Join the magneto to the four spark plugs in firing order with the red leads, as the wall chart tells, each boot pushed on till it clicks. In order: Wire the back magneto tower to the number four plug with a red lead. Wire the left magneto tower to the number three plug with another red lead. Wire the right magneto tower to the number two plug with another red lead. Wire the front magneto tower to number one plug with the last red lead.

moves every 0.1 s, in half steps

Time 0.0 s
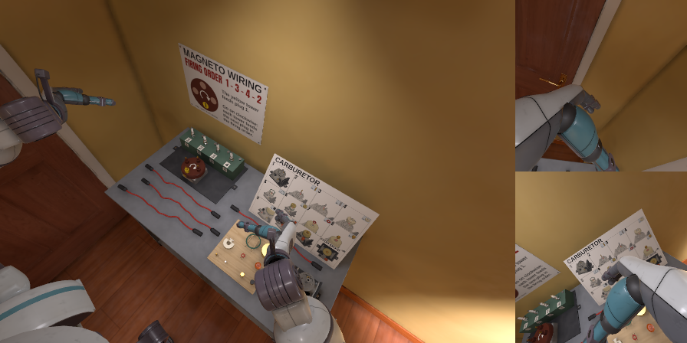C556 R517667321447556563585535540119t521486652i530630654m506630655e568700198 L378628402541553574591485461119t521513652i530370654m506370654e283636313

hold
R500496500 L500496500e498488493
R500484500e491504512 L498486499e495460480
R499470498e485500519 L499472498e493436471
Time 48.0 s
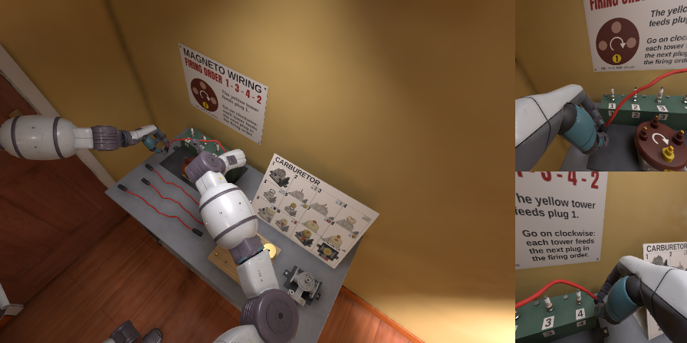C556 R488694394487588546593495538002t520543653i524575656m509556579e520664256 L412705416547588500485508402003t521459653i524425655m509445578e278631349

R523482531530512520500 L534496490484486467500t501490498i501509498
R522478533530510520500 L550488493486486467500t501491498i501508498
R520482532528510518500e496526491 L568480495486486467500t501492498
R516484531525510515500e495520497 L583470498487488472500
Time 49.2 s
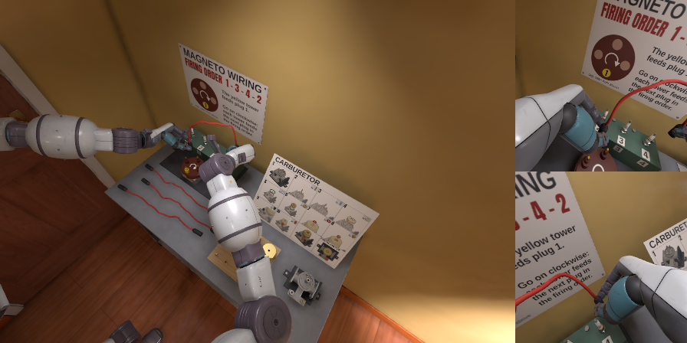C556 R493687406477566571596505526003t521543653i524575656m509556578e517674254 L440695415575566497500495400003t521458653i524425655m509445578e291633358

hold
R487504509499500502500 L513504489502500501500
R473506517498500506500 L527508478501500502500
R468510520498500506500i502488497 L532514473503500505500t501491497i501510497
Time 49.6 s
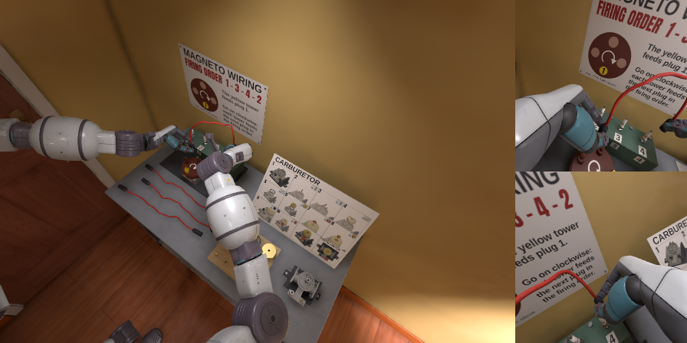C556 R489688408475566571596507526002t521543653i524575656m509556578e515674256 L443696412574567498501496400003t521458653i524425655m509445578e293634359

R475512516498500506500t502510497i502489497 L529514477t501492498i501509498
R485518508e492502508 L519518484
R493518502 L508520494
R500516500 L501520498i501508497
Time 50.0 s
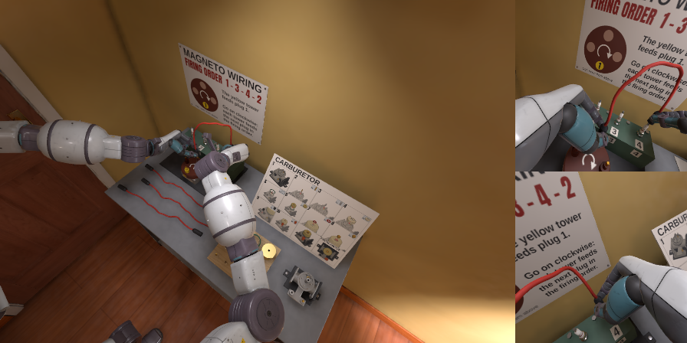C556 R487691410474566571596509526002t521543653i524575656m509556578e513675258 L446700409574568498501497400003t521459653i524425656m509445578e297635361

R500514500 L500514500
R500512500 L500512500
R502512501 L500512500
R502508501
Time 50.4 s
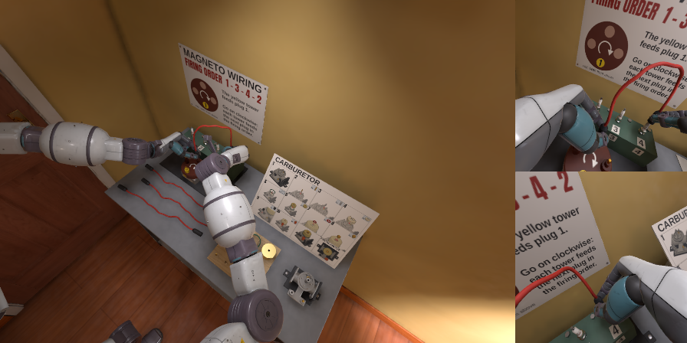C556 R487694410474566571596509526002t521543653i524575656m509556578e512677257 L446703409574568498501497400003t521459653i524425655m509445578e297636361

hold
hold
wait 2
R500508500t502511497i502487496m500500501 L500510500t501490497i501510497
R500518500t502515496i502484495 L500518500t501486496i502513496
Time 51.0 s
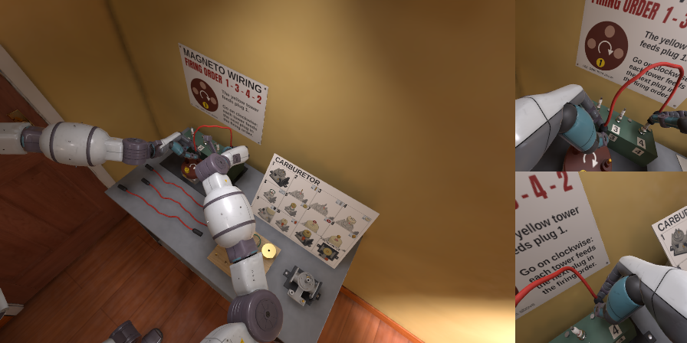C556 R487694410474566571596509526002t521543653i524575656m509556578e512677257 L446703409574568498501497400003t521459653i524425655m509445578e297637361

R499526502 L502524501
R499524504t502516495i502484495 L504524499i502514496
R499528504t502518494i503481494 L504528499t502485495i503515495e511506505
R498532506t502521492i504478492 L506530502t502482494i503518494e513506506
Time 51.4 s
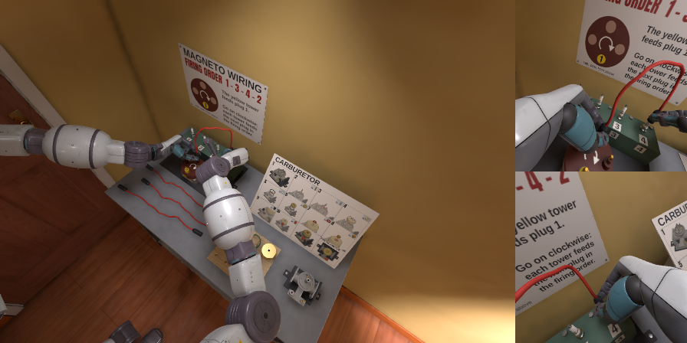C556 R487697410474565571596509527002t522543653i524575656m509556579e511679257 L447706409574567499501497400002t522458653i524426655m509445578e298638362

R498530506t502524491i505475490 L505526503t501479493i503521492e509504505
Rt502526490i505471489 Lt501477492i504524491
Rt502529488i504469487 L506518502t502474490i505527489
Rt500530488i499468486 Lt502471489i505529488
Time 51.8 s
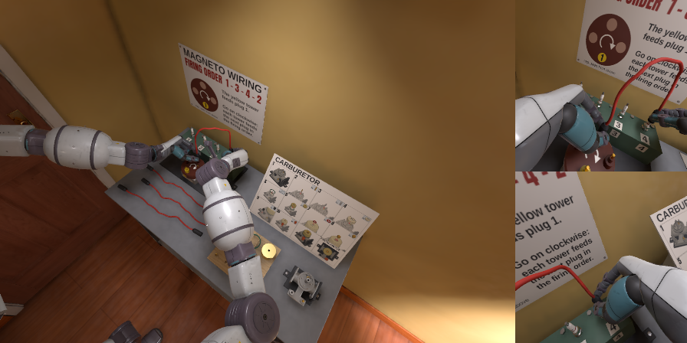C556 R487699409474565571596509526001t524544653i532574656m509556579e511680256 L446708409574567499501497400002t523457653i527426655m509445578e299638362

Ri498468486
Rt504529488
hold
L506516502
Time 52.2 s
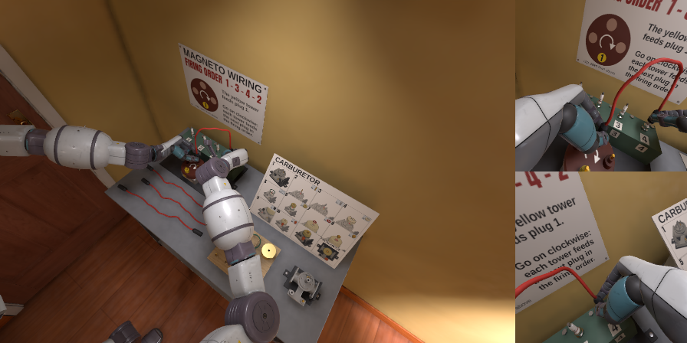C556 R486699410474565571596509527001t520544653i524574656m509556579e510680257 L447708409574567499501497400001t522457653i524426655m509445578e299638362

R501516502 L506510502
R502510501e504494501 L504504501
R502506499 L504500501
R501502498 L504496501
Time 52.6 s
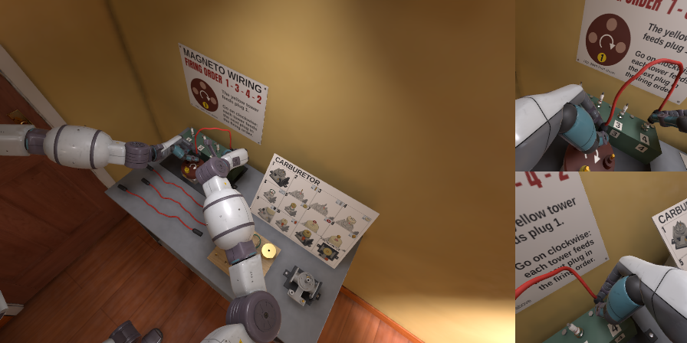C556 R487698410474565571596509527001t520544653i524574656m509556579e511679257 L447708409574568498501497400001t521457653i524426655m509445578e299638362

hold
hold
R501500498
R501496498
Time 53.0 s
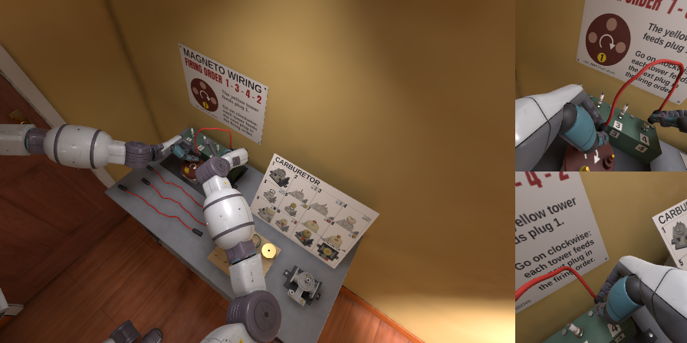C556 R487698410474566571596509527001t520544653i524575656m509556579e511679257 L447707409574568498501497400002t521457653i524426655m509445578e298638362

hold
Rt507530488
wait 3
Rt504516495i503483495 Lt501485495i503515495
Rt501500500i500499500 Lt500499500i500501500
Rt500499500i500500499 Lt500501500i500499500
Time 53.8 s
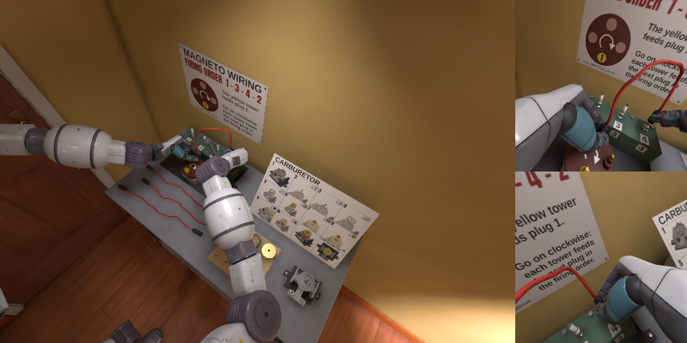C556 R487698410474566571596509526003t519543653i524576656m509556579e511679257 L447707409574568498501497400004t521459653i524425655m509445578e298638362

Ri500500499
Rt501500500 Lt501500500i500500499
Rt501499500i500501500 Lt501500500i500499500
Rt500495500i499504500m500500501 Lt501504500i499496500m500500501
Rt501491500i499508499m500501504 Lt501508500i499493500m500500502
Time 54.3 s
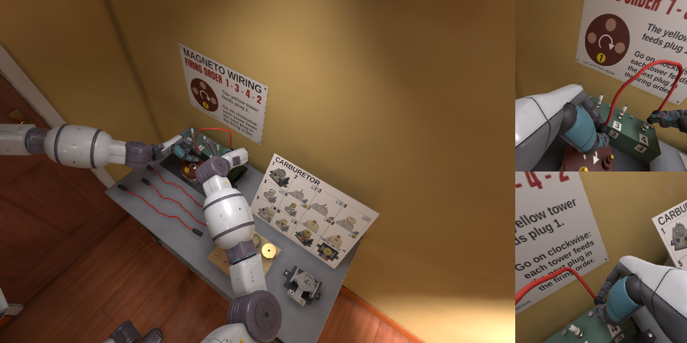C556 R487698410474566571596509526006t520540653i523578656m509556579e511679257 L447707409574568498500497400007t521461653i523422655m509445579e299638362

Ri499505499m500499508 Li499495500m500501509
Rt502496500m500496507 Lt500503500m500501506
Ri500499500m500499507 Lm500503506
Rm499500506 Lm500502505
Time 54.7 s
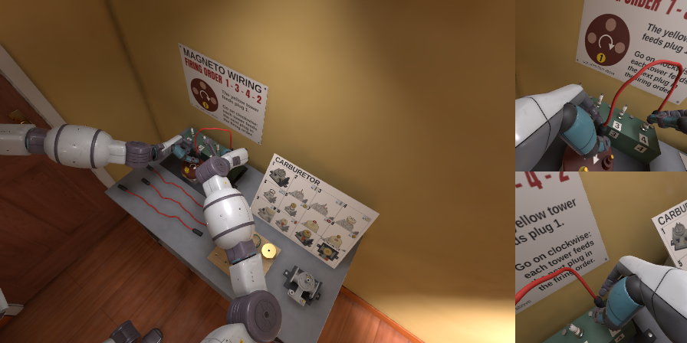C556 R487698410474566571596509526015t521533653i523583655m509553588e511679257 L447707409574568498501497400015t521467653i523417655m509447586e299638362

R504498486 L487494503
R507490465 L463484507
R508486438497500497500m500500501e536500458 L442470507503502505500m500499502
R501484419491496494500e545492450 L436462506505504514500
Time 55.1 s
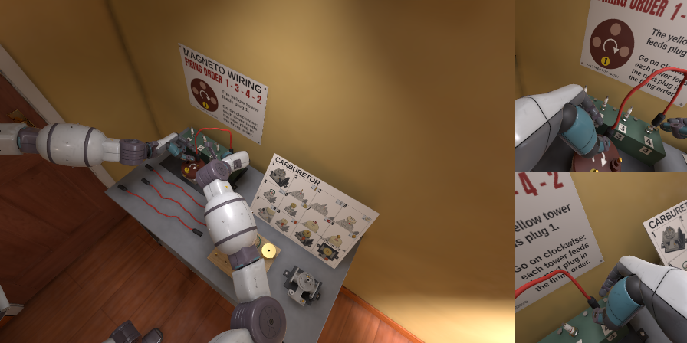C556 R488696403475567570596509526015t521533653i523583655m508554592e515679252 L441704410573569498500497400014t521467653i523417655m509448590e293636359

R493490417485492488500e541484457 L449462503506506522500m500499502
R483498431477488484500e529474477 L473470499510510532500m500499502
R473508445474488481500e520468493 L491478495511512536500
R472510451473486478500 L495482497511512536500m500499501
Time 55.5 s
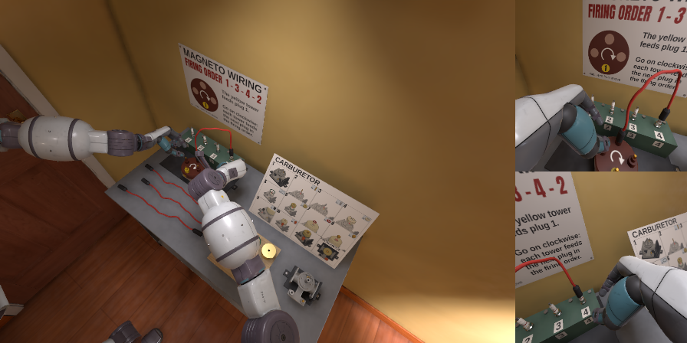C556 R485695388479577560595502532015t521533653i523583655m508554592e522675246 L433698410558582500494504400014t521467653i523417655m509446593e289631357

R470512449471486478500 L493482496511512536500
R471506447471486478500 L487482494513512537500
R472508449469486477500e508462515 L475486491511512536500
R477506454469486477500e507456519 L459500491510510534500
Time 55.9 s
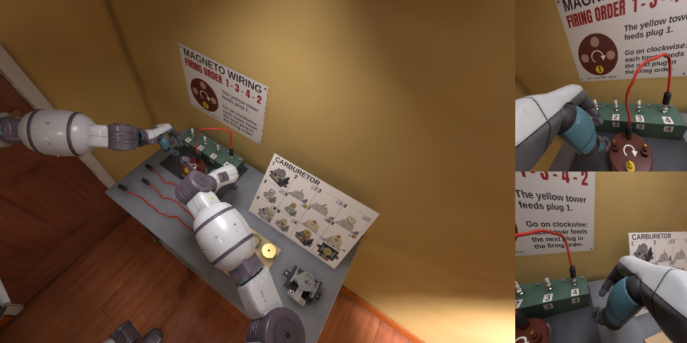C556 R480698376487590542591494541015t521533653i523583655m508554592e524669247 L429695409536593503484510402015t521467653i523417655m509446593e292629359

R479508461469486477500e503458521 L443512495511508530500
R482508466469486477500e498460524 L427524495509508527500
R487508472469486477500 L415532492508508525500
R492506475469486477500 L405538493506506522500
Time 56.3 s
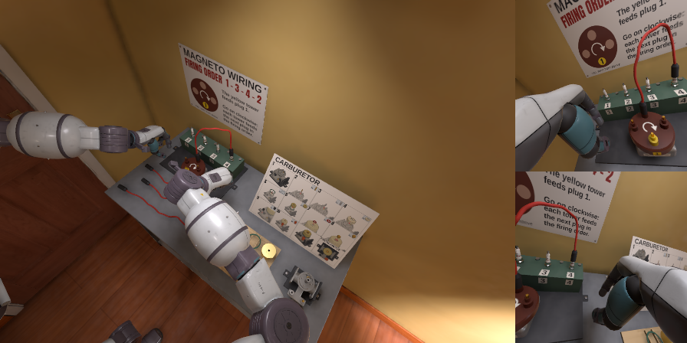C556 R477700368500598522585489551015t521533653i523583655m508554592e524661251 L414699408517598509476513404015t521467653i523417655m509446593e285629354

R497506481471486478500 L407540492507506520500
R500506484471486478500 L417536494506508522500
R502506486469486475500e489458532 L433532494507508527500
R504506486469486475500e487458532 L449526497510510532500
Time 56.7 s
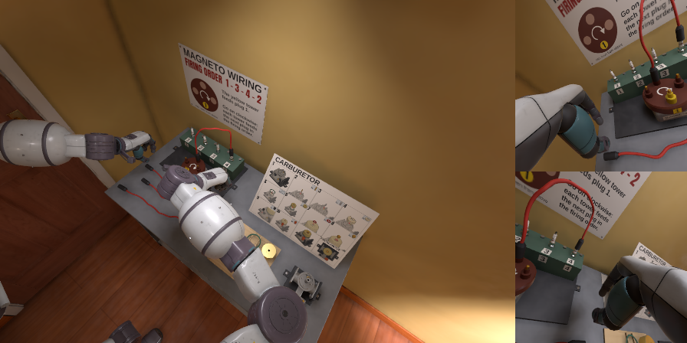C556 R478701363515599502577487562015t521533653i523583655m508554592e523654256 L395707407501599513469513406015t521467653i523417655m509446593e276630347

R501508488471486478500e486464529 L469520498512510534500
R500510485473488478500e482470528 L486512498512510534500
R494514484473488478500e480476530 L499510498511510536500
R488516484473488478500e477480531 L503508497511512536500
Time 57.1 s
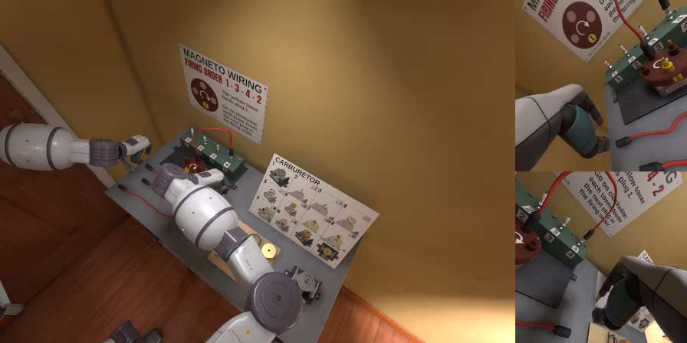C556 R478703359532593485569488571015t521533653i523583655m508554592e519647262 L390710407479595522459512410015t521467653i523417655m509446593e279631350

R479524484473488478500e472486534 L505508497513512537500e545500533
R470528482475488479500e467490537 L504506499513512537500
R468530481475488479500e465492536 L504506501513510537500
R466534479474488481500e462498535 L502510499511510538500
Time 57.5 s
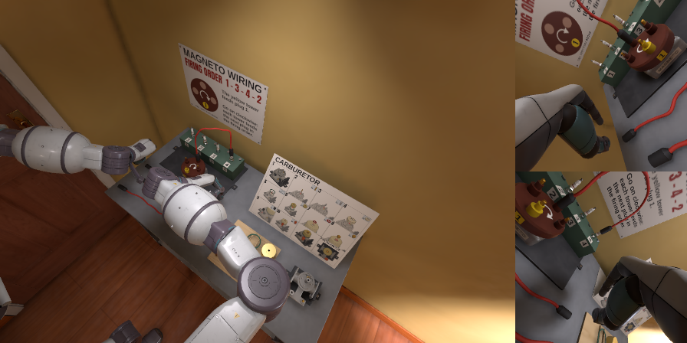C556 R474708355548583472561492579015t521533653i523583655m508554592e513645270 L390711407458584533448508415015t521467653i523417655m509446593e288631356

R473526485479490484500 L504506499509508529500
R486514492 L502502499
hold
hold
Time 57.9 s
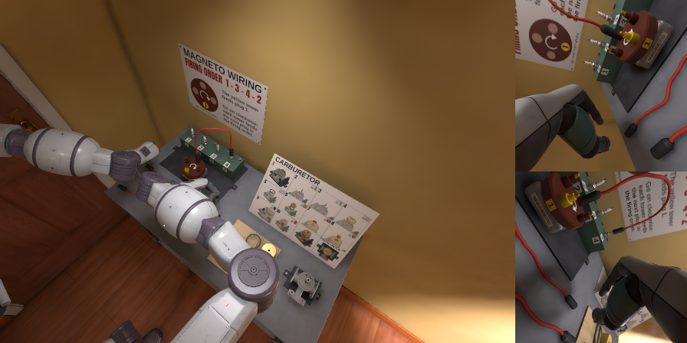C556 R471711353555576467557495582015t521533653i523583655m508554592e509645273 L390711407449577538445504417015t521467653i523417655m509446593e293631359

hold
R498522499 L500520500
R498544499498498499500 L498544499500502500500
R497568497 L494568498
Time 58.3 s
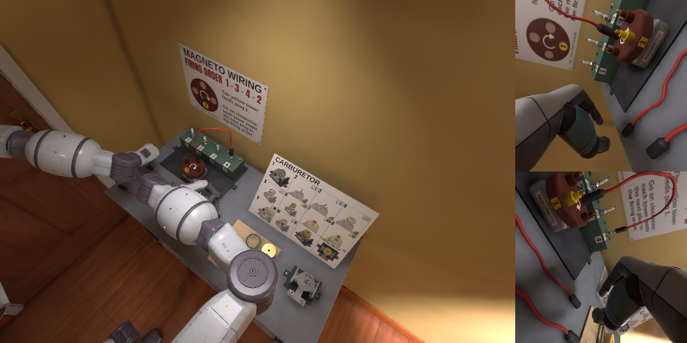C556 R470716352555576466556496582015t521533653i523583655m508554592e508648273 L389715407449577538444504417015t521467653i523417655m509446593e294632360

R496574499e489536501 L492576500
R495574497e489534501 L494572498
R496558499 L496556499
R500542500 L500540500
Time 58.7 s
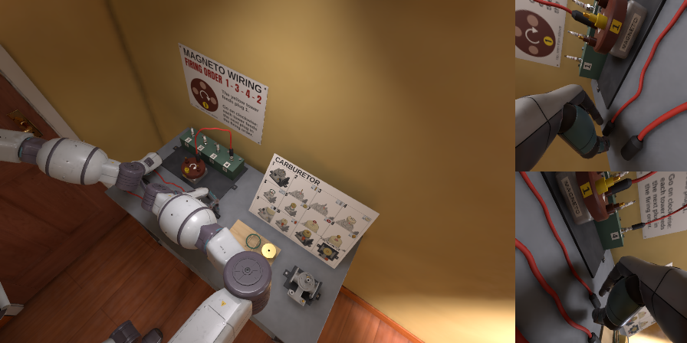C556 R469730352556576466556496583015t521533653i523583655m508554592e506655274 L388729407449577539444504417015t521467653i523417655m509446593e297636361

R501528498 L501530498
R501514498 L500514500
Rt502500501
R502510501 Lt503500501i500501500
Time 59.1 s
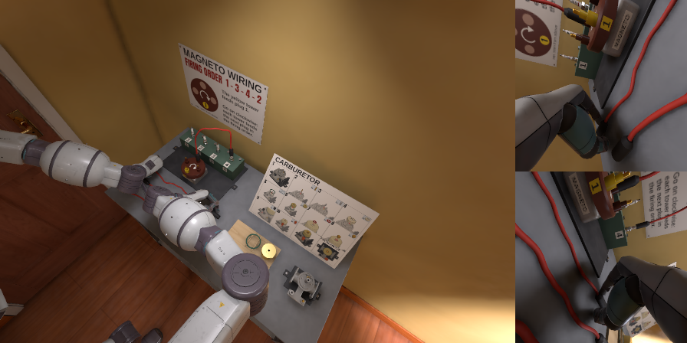C556 R469732352556576467556495583013t519535653i523583655m508554592e505657274 L388732407449577539444505417014t519466653i523416655m509446593e298637362

Ri500497500 Lt503499501i500503500
Rt503503500i501494500 Lt503496501i501507500
Rt503505500 Lt503495500
Ri501493500 Lt503493499i501509499
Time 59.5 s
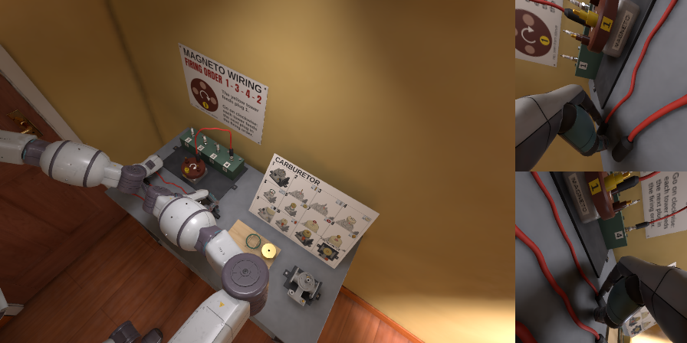C556 R469732352556576467556495583011t519537653i523582656m508554592e505657274 L389732407449577539444505417011t519463654i523419656m509446593e298637362

Rt502505500i501492499 L498510501t502493499i501509499
Rt502505500i501497499 L498510501499500502500t502495500i501509499
Rt502505500 Li501510499
Rt502505500 Lt501497500i501510499
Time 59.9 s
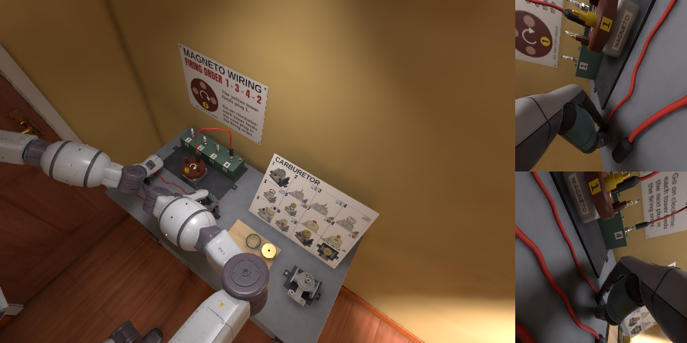C556 R469732352556576467556495583006t519541653i523582655m508554593e505657274 L389732407449576540444506418004t520458653i523422657m509446593e298638362

Rt502505500 Lt501495500i501505499
Rt502505500 Lt502494498i502512496m500500499
Rt502505500 Lt502489496i503519494m500500496
Rt502505500 Lt503484494i504525492
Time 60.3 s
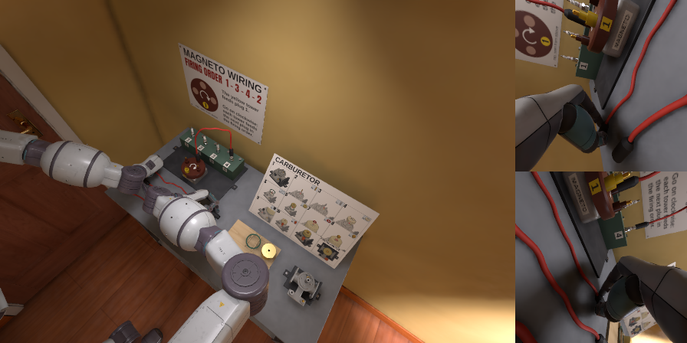C556 R469732352556576467556495583002t519545654i523582655m508554593e505657274 L389732407449576540444506418001t520456653i523424656m509446590e298638362

Rt502501499 Li504523492m500500496
Rt503507498i502491498m500500499 Lm500500496
Rt503513496i502484496m500500496 Lm500500496
Rt503517494i503479494 Lm500500496
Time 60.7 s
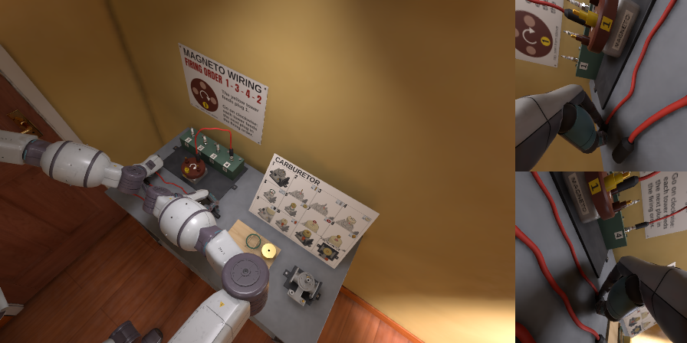C556 R469732352556576467556494583000t520548653i523581655m508554590e505657274 L389732407449576540444506418000t520456652i524425656m509446586e298638362

Ri503480494m500500496
Rm500500496 Lm500500496
Rm500500496
Rm500500496 Lm500500496
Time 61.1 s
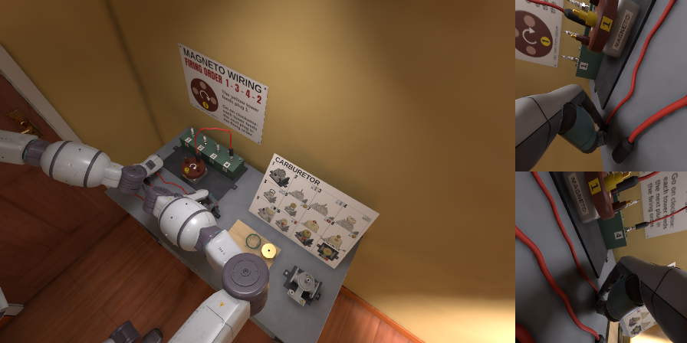C556 R470732352556576468556494583000t520549652i523581655m508554585e505657274 L389732407449576540444506418001t520456652i524425656m509445581e298638362

hold
R502506499499500504500m500500496 L496506499496500499500m500499498
R509484506506504508500 L495486495494498492500e480486490
R517458515515510512500i503480494m500501497 L494460490490496485500e460474481
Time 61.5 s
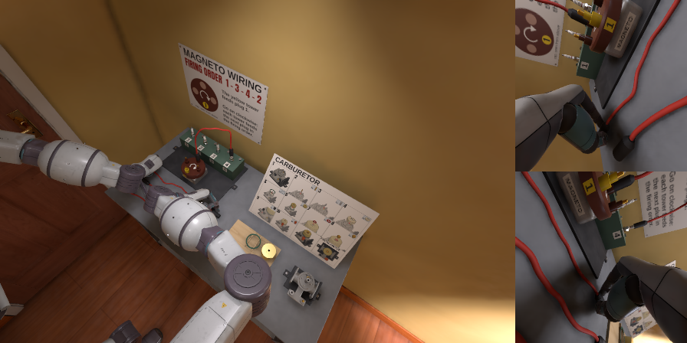C556 R470731353553579469557493582000t520548653i523580655m509555581e506657273 L388731406452579538445506417001t520457653i524426656m509445579e296637361

R523430523523514514500t502512496i503483495m500501498e530476481 L499434487488494476500t503486496i503518494
R525424523527518515500t502508498i502489497m500501498e530476479 L502428484485492471500t503484495i503519494
R523426529531518517500t501506498i501491498e527480478 L506432487485492469500t503485495i503518494
R517440529531518517500t502508498e519494482 L507446489485494469500t502487496i502516495
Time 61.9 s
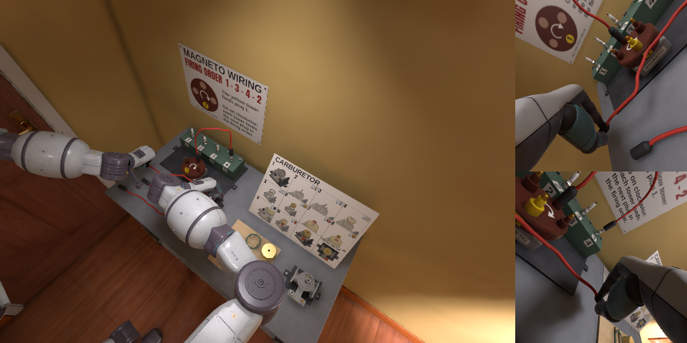C556 R475716359540589481568485572001t520546653i523579655m509556578e512652268 L390717403467590528450508414002t521457653i524426656m509445579e286632355

R506450531531518517500t502510497i502489497e512502487 L504460493485494469500t502492498i502510497
R496460532531518517500t502509498i502491498e503510495 L498472493484492469500t502491498i502511497
R485466531531518517500t502510497i502489497e498514499 L493480494484492469500
R482470530531518515500t502509497i501491497 L493488496486492467500t501491498i501510497
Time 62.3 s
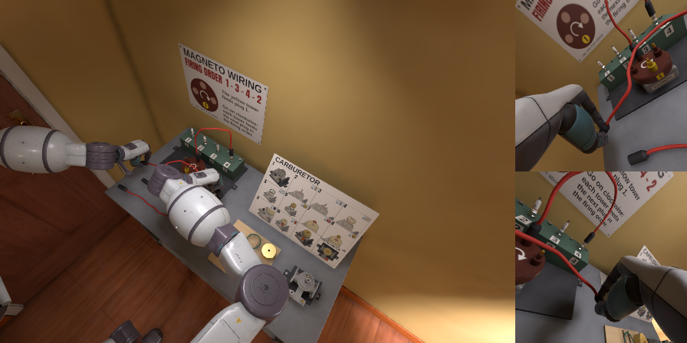C556 R473708366527596496579480558001t520546653i524579655m509556578e514654267 L390711401487598516457509410003t521458653i524426656m509445579e276630347

R478474529531518515500t502510497i501489497 L496492499486492467500
R474478526531518517500t502509498i501491498 L498496499485492469500
R473482524531518517500t502510497i501489497 L501500502485494469500t502490497i502511497
R473480524531518515500t502512496i502487497e484524504 L503502503486494467500i502510497
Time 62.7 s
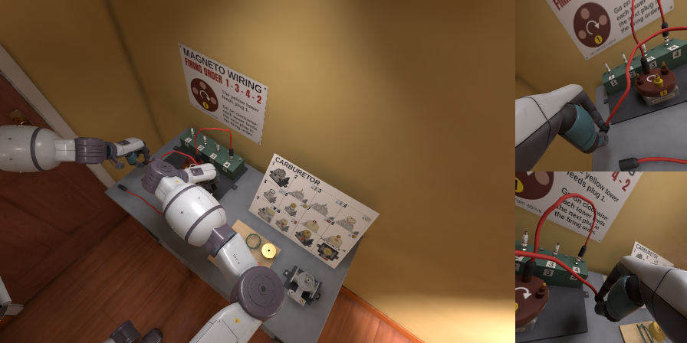C556 R467703373516597515588479542000t520546653i523579655m509556578e511659267 L391711401508599506464509407003t521458653i524426656m509445579e269630341

R473480524531518517500t502514495i502486496e484522504 L507502504486492467500i502511497
R475478522531518517500t502516495i502484495e485524502 L509502506485492469500t502488497i502513496
R480480521531518517500t502514496i502486496e487530501 L516498509485492469500t501490497i501511497
R486478523531518515500t503515495i503484495e487528501 L522494510486492467500t501491497i501510497
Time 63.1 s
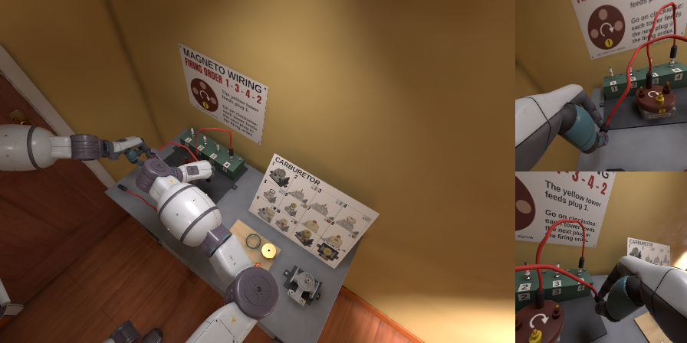C556 R462698378508593535595482525000t519547653i523579655m509556578e508664268 L395710402530595497471506404002t521458653i524426656m509445579e266630338

R491476525531520517500t503514495i502486496e487526501 L528490512486494467500
R497472528531520517500t503515494i502484495e487522501 L531484515487494470500t501490498i502511497
R505474535531518517500t502510497i501490497e487520501 L541480517487492470500t501488497i502513496
R513474545531518515500t503512497i502488497e485518502 L551476520486492467500t501486496i502515495
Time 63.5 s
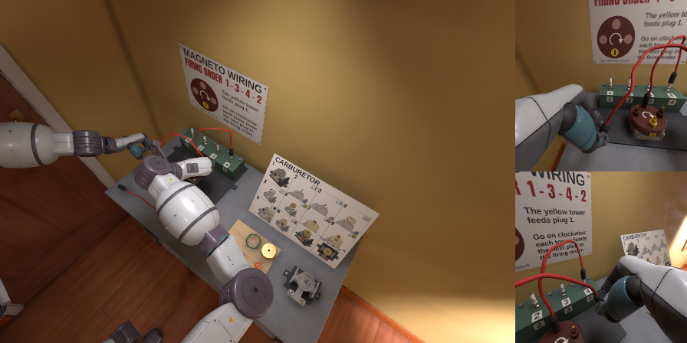C556 R462692386503584554599490509001t519546653i523578655m509556578e506669268 L403706405551585490477502403002t521458653i524426656m509445579e267630338

R527478563531518515500t503514496i502486496e481514509 L564470525485492469500t501488496i502513496
R535482580531518515500t503516495i502485496e477510517 L573466530487492472500t502486496i503514496
R540492589527516514500t503517494i502483495e471506521 L577468531488494474500t502488496i502512496
R539494593524512513500i503483495e474484528 L572472532492496477500t502487496i502514495
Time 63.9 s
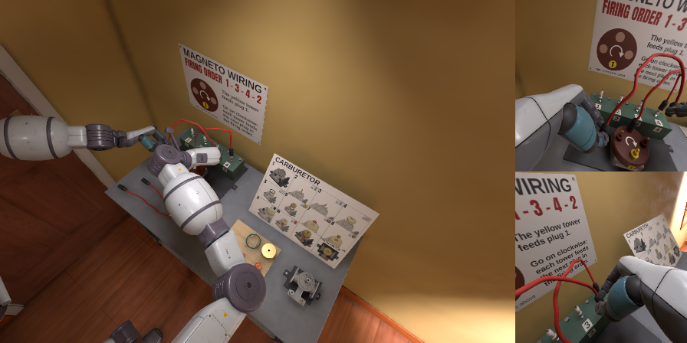C556 R469688403503572569600500496000t519547653i523578655m509556578e501671271 L419699410567573485481497402002t521458653i524426656m509445579e274630346

R535498584518510509500e485456531 L565476528493496481500t502485496i502516495
R531498568515508506500e494442529 L553480520495496486500t502483495i503518494
R518498540510504503500e497460518 L530486512498496491500t502485495i502516495
Re500484506 Lt501491497i501511497
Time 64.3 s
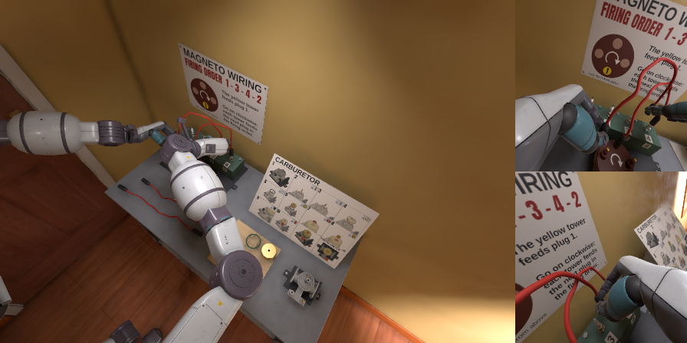C556 R474688416503566575600505492000t519547653i524578655m509556578e498662277 L429695414573566484483495402002t521457653i524426656m509445579e281630352

Lt501492498i501510497
R501498498t503511496i501488496 Li502510497
Rt503507498i501492498
L502502501t502490497
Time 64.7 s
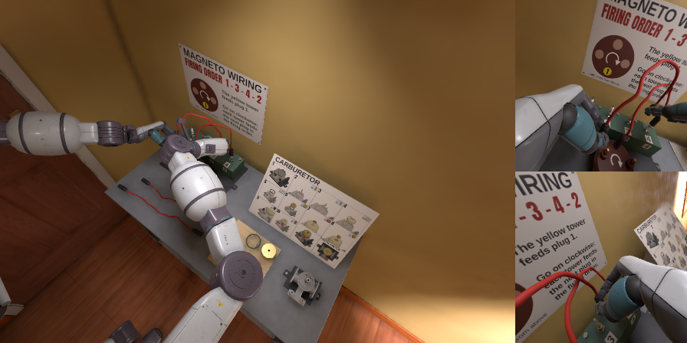C556 R474687415503566575600505492001t520546653i524579655m509556578e498662277 L428695414573566485484495401003t521459653i524426656m509445579e281630352

R499502502i501493498
R499502502
hold
hold
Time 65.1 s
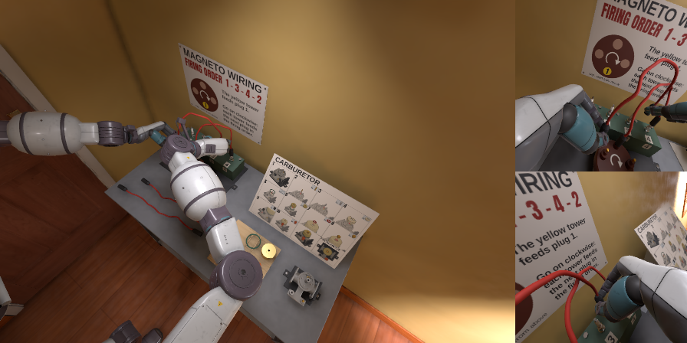C556 R474688415503566575600504492001t520546653i524579655m509556578e498662277 L429695414573566485484495401003t521458653i524426656m509445579e281630352

R488502513498500499500e488478515 L510506486502500501500
R477506525496500499500e476462529 L519512474504500501500
R471506532497500497500t502509498i501491498e466466532 L523516469504500501500t501490497i501511497
R474512526495500497500t502511497i501489497e466486526 L518522472504500501500i501510497
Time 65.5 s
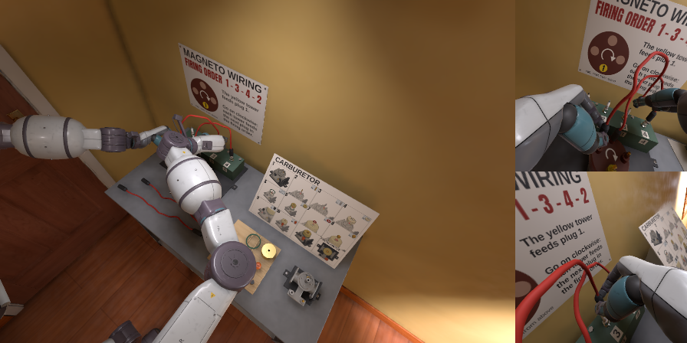C556 R470689420504568574600503492001t520546653i523579655m509556578e494656281 L432698409573567486484498401002t521458653i524426656m509445579e283630353

R483516516t502509498i501491498e477500517 L513520483
R495518505t502508498i501492498 L506522491t501491498
R500518500 L502518499
R500512500 L502514499
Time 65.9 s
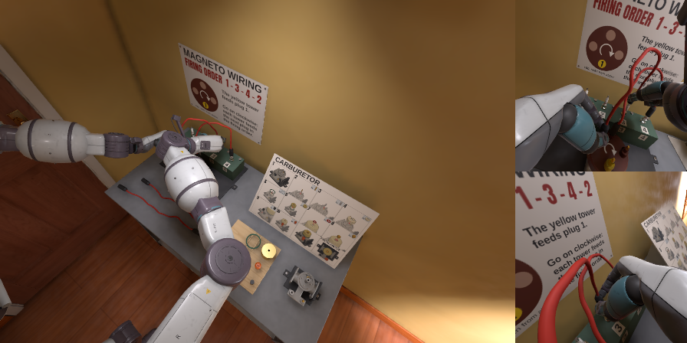C556 R468692422504569573600502492001t520546653i523579655m509556578e491657283 L433702408573567487484498401003t521458653i524426656m509445579e284632354

R500514500 L500514500
R500512500 L498512499
hold
R500502500 L500502500
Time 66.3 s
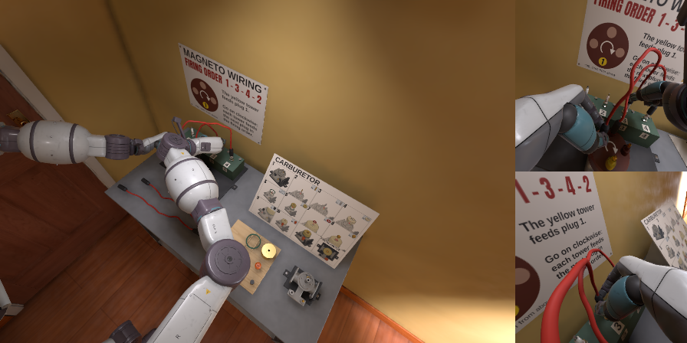C556 R468694422504569573600502492001t520546653i523579655m509556578e490659283 L433704407573567487483498401003t521458653i524426656m509445579e285632354

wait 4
R498498499
R499498498
hold
hold
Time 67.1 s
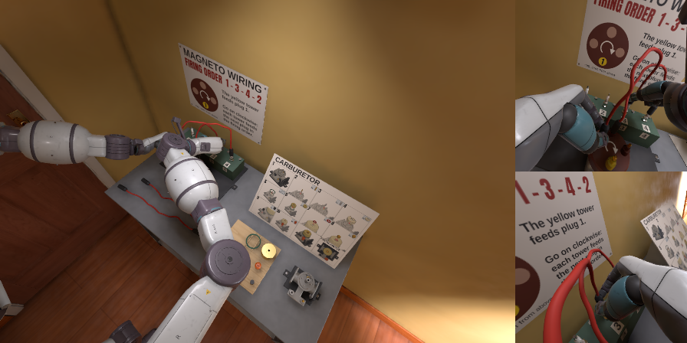C556 R468694421504568573600502492001t520546653i523579655m509556578e491659283 L433704407573567487483498401003t521458653i524426656m509445579e285632354

hold
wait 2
R499508502t501509497i501490497 L500508500t501488497i502511497
R499518502t501513495i502486496 L502518501t501485495i502514495
R499524502 L502524499t501484495i502515495
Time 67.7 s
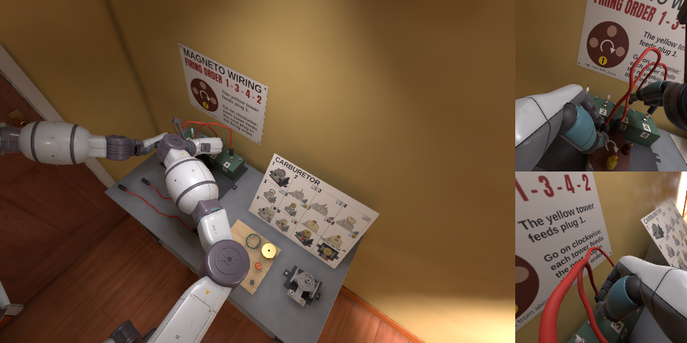C556 R468696421504569573600502492000t519547653i523579655m509556578e490660283 L433705407573567487483498401002t521458653i524426656m509445579e285633354

R501526504e494506500 L504526499t502485495
R501530504t503516495i503483495 L504528499t502482494i503518494
R500532506t503519494i503480494 L506532502t502480493i504521493
R500530506t503522492i504478492 L506530502t501477492i504524491
